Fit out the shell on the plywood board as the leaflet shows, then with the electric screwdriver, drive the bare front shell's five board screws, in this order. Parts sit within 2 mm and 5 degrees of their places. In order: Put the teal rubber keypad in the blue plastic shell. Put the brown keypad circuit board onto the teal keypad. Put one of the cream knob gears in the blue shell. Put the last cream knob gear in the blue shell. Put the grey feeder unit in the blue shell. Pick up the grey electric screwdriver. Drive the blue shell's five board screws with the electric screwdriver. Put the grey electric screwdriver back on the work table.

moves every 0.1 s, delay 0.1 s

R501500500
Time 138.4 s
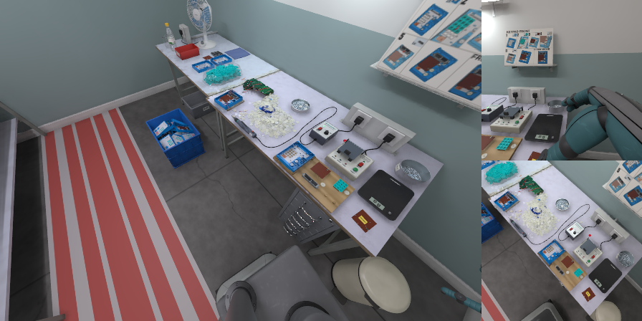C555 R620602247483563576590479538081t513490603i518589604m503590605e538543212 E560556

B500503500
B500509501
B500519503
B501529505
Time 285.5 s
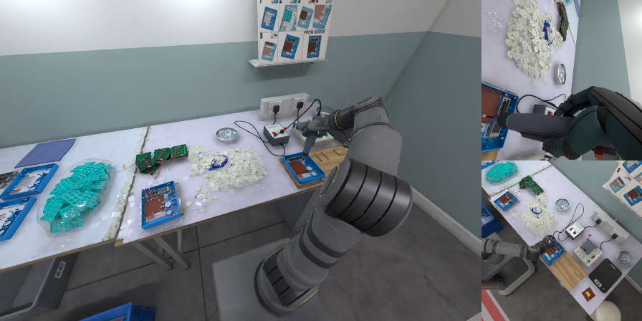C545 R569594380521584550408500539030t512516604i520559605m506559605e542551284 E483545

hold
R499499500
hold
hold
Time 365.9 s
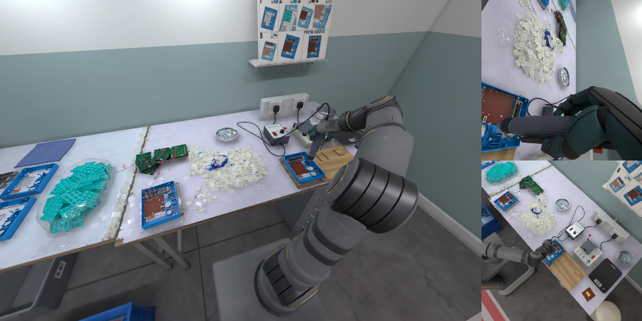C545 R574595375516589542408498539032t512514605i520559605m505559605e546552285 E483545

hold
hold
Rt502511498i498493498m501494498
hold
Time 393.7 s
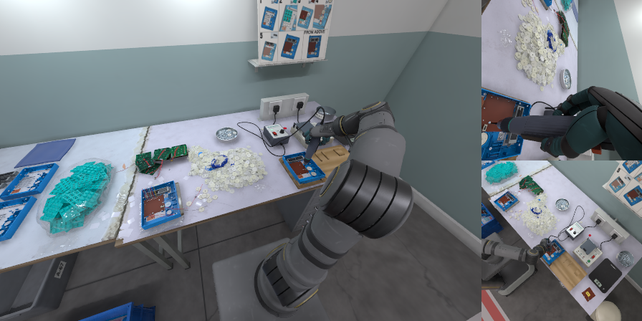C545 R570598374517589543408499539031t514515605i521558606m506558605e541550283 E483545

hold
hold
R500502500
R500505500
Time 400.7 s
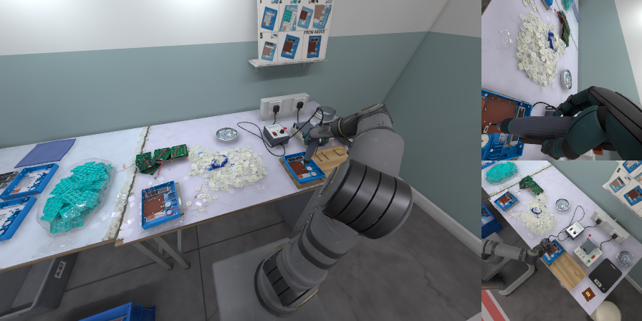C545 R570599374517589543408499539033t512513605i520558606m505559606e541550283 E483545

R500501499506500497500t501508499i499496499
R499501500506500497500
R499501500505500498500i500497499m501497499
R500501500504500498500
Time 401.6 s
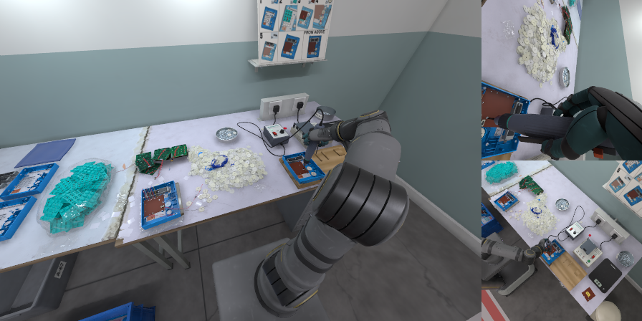C545 R570599373521583551408499539033t512513605i521559605m506559606e537549281 E483545

Rt502510499i499496500
Rt502514498i499494499m500494498
R500500501
R500499501
R500496501
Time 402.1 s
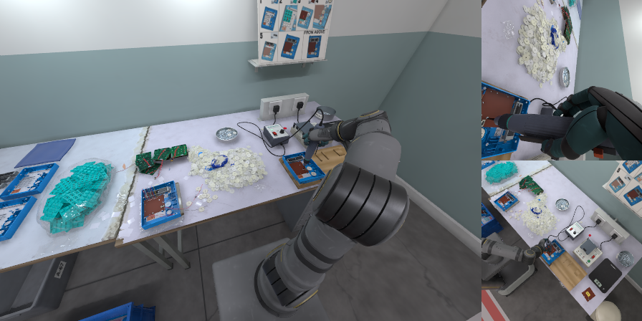C545 R570599373521583551408499539032t512514605i520559605m506559606e537549281 E483545

R500493501
R500489501
R499487500
R499490500
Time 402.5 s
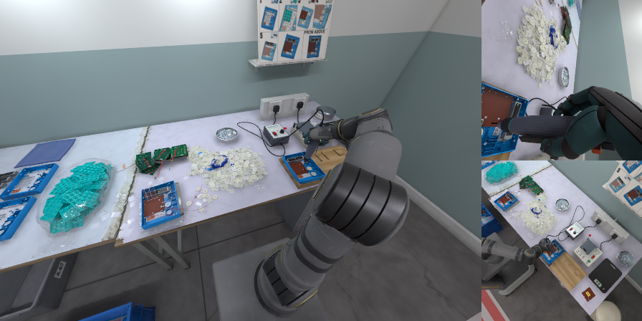C545 R570598373521583551408499539032t514514605i521559605m506559606e537549281 E483545

hold
hold
hold
hold
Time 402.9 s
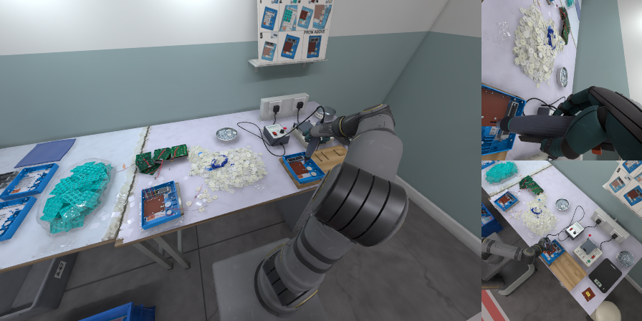C545 R570595373521583551408499539032t514514605i521559605m506559606e537549280 E483545

R500487500t500515498i498493499m500493498
R499475501t500521496i498490498m499490497
R493465505t500522495i498489497m499490496
R485465510501500501500m500489496
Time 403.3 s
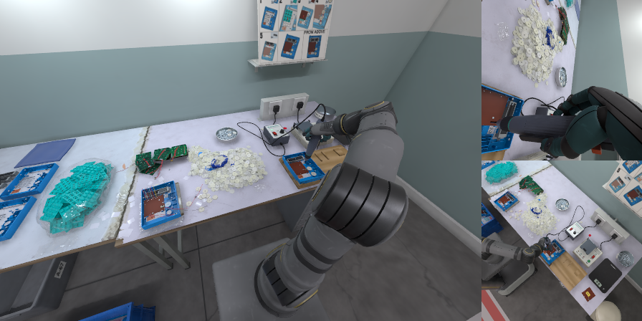C545 R570592373521583551408500539031t514515605i520559606m505559606e537549280 E483545

R471473519502500501500
R459483526503500501500
R449493532504500501500
R446498534504500502500
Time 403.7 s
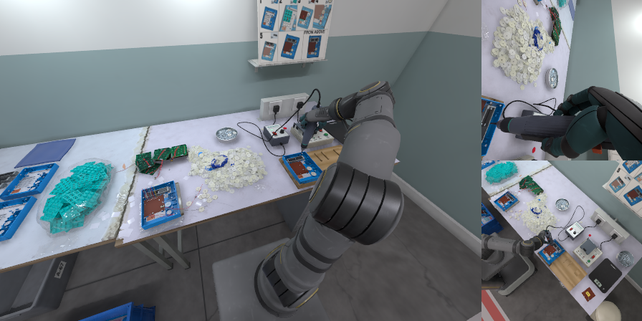C545 R561582379520583552408498539031t513515605i520558605m506558606e536549281 E483545

R445500535504500502500
R445501535504500502500
R445501535504500502500e506503512
R446501535504500502500
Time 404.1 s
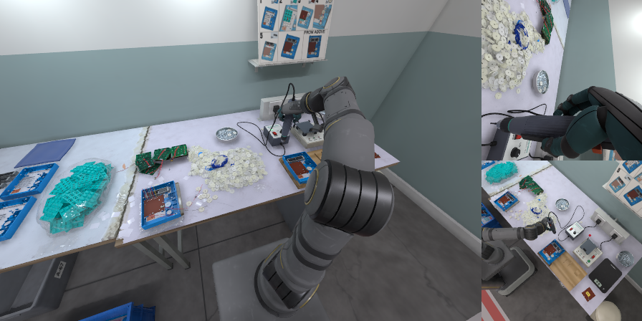C545 R543582391519581556408495539031t513515605i520558605m506558606e535549283 E483545

R446500535505500501500
R445500535505500501500
R445501535505500501500
R446501535504500502500
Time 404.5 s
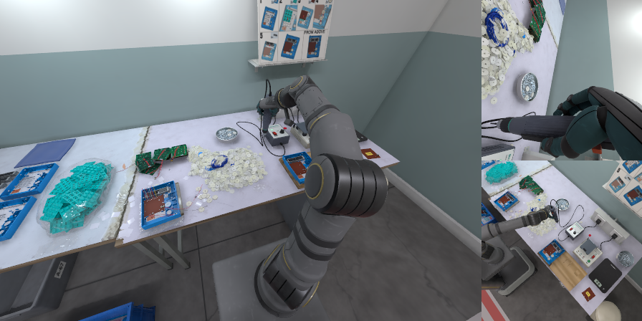C545 R524583403518579559408492539030t513515605i520558605m506558606e537551290 E483545

R446501535504500502500
R445500535504500502500
R445501535505500502500
R445501535505500502500
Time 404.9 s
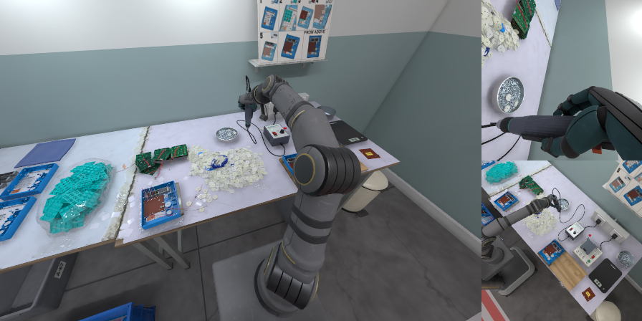C545 R505583416516577562408488538030t513515605i520558605m506558606e536556302 E483545

R446503535505500501500
R448505533504500501500
R457513527504500501500
R469521520
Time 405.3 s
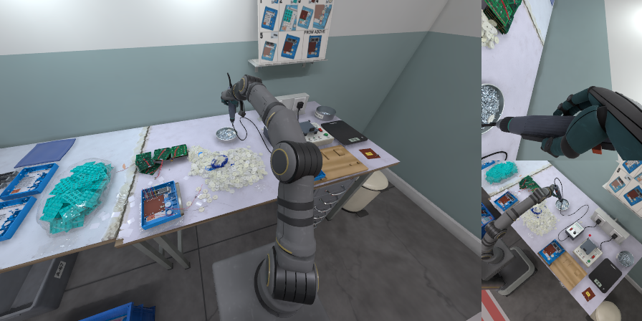C545 R487584428515574566409485538030t513515605i520558605m506558606e527565315 E483545

R483527512
R492529506
R498525502
R500519500
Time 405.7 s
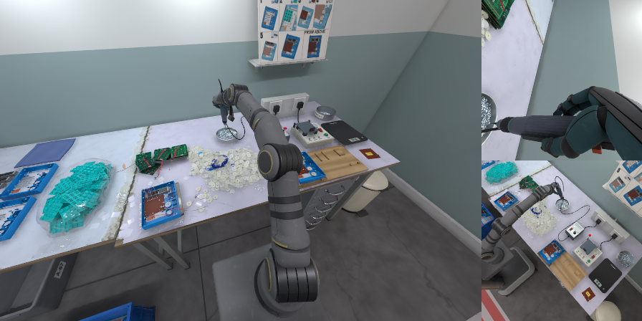C545 R478593433515573567409483537030t513515605i520558605m506558606e523570321 E483545

R500514500
R500512500
hold
hold
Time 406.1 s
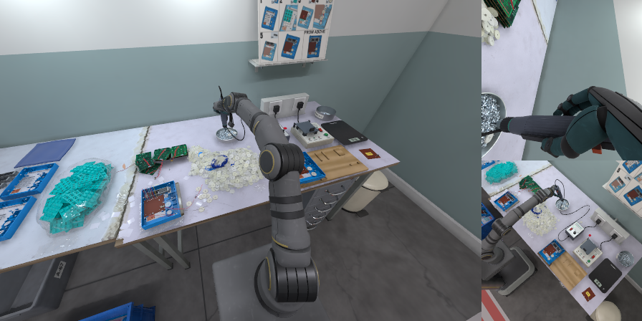C545 R478599434515572568409483537030t513515605i520558605m506558606e524570321 E483545

R501499499
hold
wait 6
R500500497
R499501495
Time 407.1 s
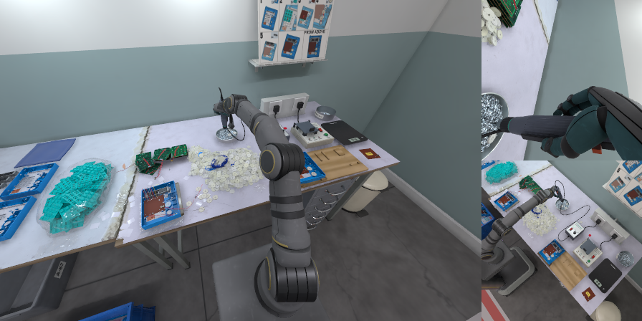C545 R478600434514572568409483537030t513515605i520558605m506558606e524570321 E483545

R497502493
R497501494
R498501495
hold
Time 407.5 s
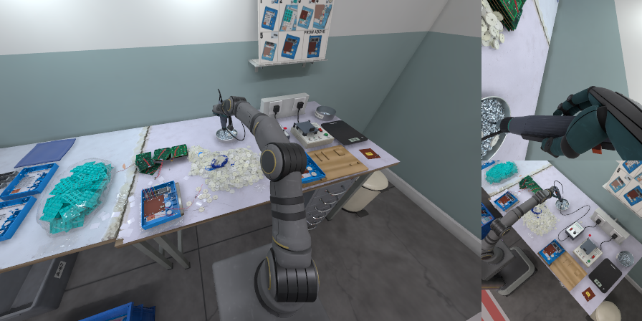C545 R477601432514572568409483537030t513515605i520558605m506558606e524569319 E483545

hold
hold
hold
hold
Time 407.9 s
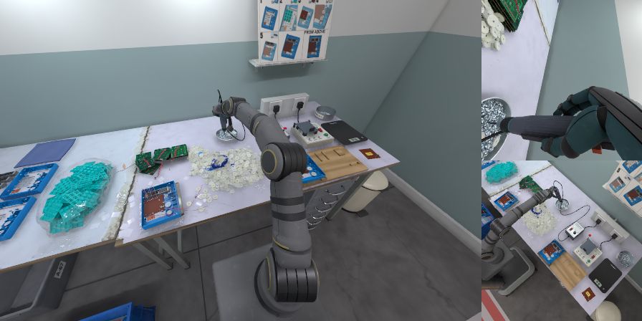C545 R477602431514572567409483537030t513515605i520558605m506558606e524568319 E483545

Rt501527493i498487497m499486494
Rt501528492
Ri498486496m499485493
Rt501528491
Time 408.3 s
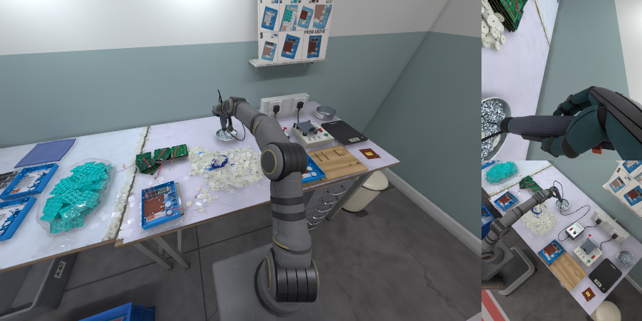C545 R477602431514572567409483537030t513515605i520558606m505558605e524568319 E483545

hold
hold
hold
hold
